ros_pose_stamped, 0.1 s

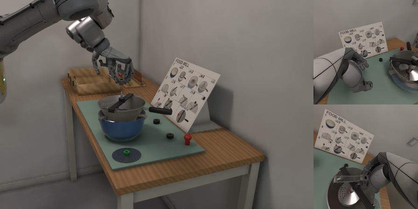R 559 -165 257, 8 10 -99, 97 -26 5, 16, tips 16 35 134, 25 68 135, 6 66 135, -11 47 60. L 553 66 239, 0 -42 -91, -100 0 0, 45, tips 14 -20 134, 25 -81 135, 7 -81 135, -11 -43 71. Base. Camera 219 -1248 560, 40 85 -34, 91 -41 4
right_pose: {position: {x: 0.5593, y: -0.1655, z: 0.2572}, orientation: {x: -0.790, y: -0.610, z: -0.062, w: 0.015}}
right_gripper: {position: 0.0160}
right_thumb: {thumb_x: 0.0160, thumb_y: 0.0348, thumb_z: 0.1337}
right_index: {index_x: 0.0250, index_y: 0.0682, index_z: 0.1351}
right_middle: {middle_x: 0.0058, middle_y: 0.0658, middle_z: 0.1347}
right_ring: {ring_x: -0.0109, ring_y: 0.0469, ring_z: 0.0604}
left_pose: {position: {x: 0.5527, y: 0.0660, z: 0.2392}, orientation: {x: 0.689, y: -0.692, z: 0.151, w: 0.154}}
left_gripper: {position: 0.0447}
left_thumb: {thumb_x: 0.0136, thumb_y: -0.0202, thumb_z: 0.1337}
left_index: {index_x: 0.0253, index_y: -0.0813, index_z: 0.1354}
left_middle: {middle_x: 0.0070, middle_y: -0.0809, middle_z: 0.1352}
left_ring: {ring_x: -0.0107, ring_y: -0.0433, ring_z: 0.0710}
base: {forward: 0.0000, left: 0.0000, turn_left: 0.000}

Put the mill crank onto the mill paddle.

right_pose: {position: {x: 0.5599, y: -0.1651, z: 0.2525}, orientation: {x: -0.749, y: -0.662, z: -0.035, w: -0.008}}
right_gripper: {position: 0.0012}
right_thumb: {thumb_x: 0.0175, thumb_y: 0.0608, thumb_z: 0.1237}
right_index: {index_x: 0.0238, index_y: 0.0546, index_z: 0.1303}
right_middle: {middle_x: 0.0057, middle_y: 0.0551, middle_z: 0.1304}
right_ring: {ring_x: -0.0109, ring_y: 0.0462, ring_z: 0.0607}
left_pose: {position: {x: 0.5529, y: 0.0662, z: 0.2390}, orientation: {x: 0.689, y: -0.692, z: 0.151, w: 0.154}}
left_gripper: {position: 0.0449}
left_thumb: {thumb_x: 0.0132, thumb_y: -0.0200, thumb_z: 0.1337}
left_ring: {ring_x: -0.0106, ring_y: -0.0435, ring_z: 0.0708}
base: {forward: 0.0000, left: 0.0000, turn_left: -0.001}
